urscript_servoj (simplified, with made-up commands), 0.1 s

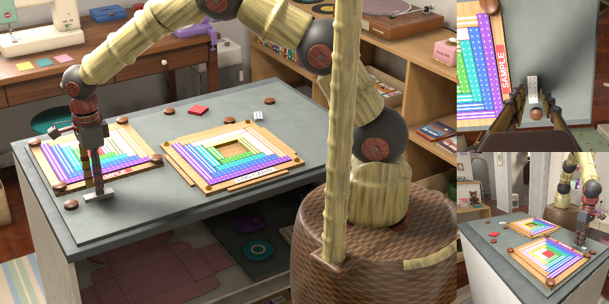R joints -35 32 21 75 0 52 139, 580 390 56, 0 0 -100, -97 23 0, 35. Torso joints 213. Base. Camera -697 990 920, 68 -54 -50, -64 -77 -3
servoj([-0.6139, 0.5666, 0.3633, 1.3081, -0.0013, 0.9040, 2.4201])
rq_move(188)
set_torso([0.213])
set_base([0.000, 0.000, 0.0000])

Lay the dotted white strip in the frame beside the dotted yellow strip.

servoj([-0.6136, 0.5691, 0.3649, 1.3076, -0.0012, 0.9004, 2.4199])
set_base([0.000, 0.000, -0.0001])
